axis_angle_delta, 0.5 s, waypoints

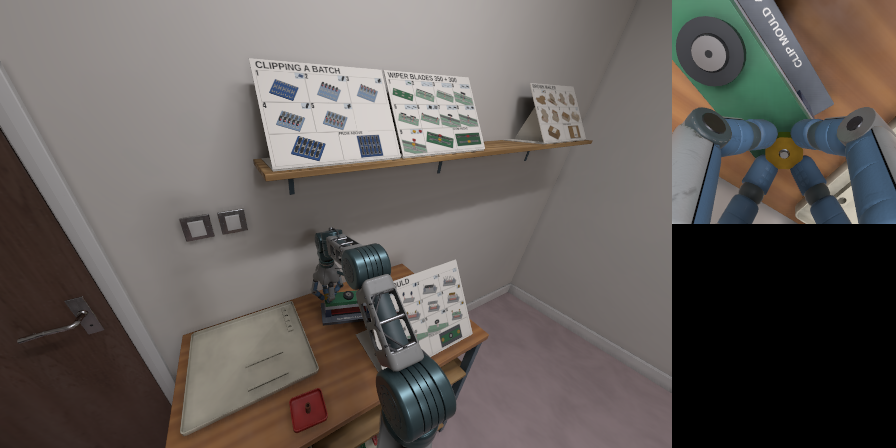R 658 -161 914, 0 0 -100, 12 99 0, 23, tips 0 -21 157, 21 0 157, 0 21 157, -21 0 157. Base. Camera 22 122 1589, 80 -40 -45, -45 -89 0

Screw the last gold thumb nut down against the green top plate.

position: 0.0 0.1 0.1; rotation: 0.00 0.00 -1.00 66.1; gripper: 0.8; thumb: 0.0 1.2 -0.6; index: -1.8 -0.1 -0.9; middle: 0.1 -1.5 -0.8; ring: 1.7 -0.1 -0.9
base: 0.0 0.0 0.0
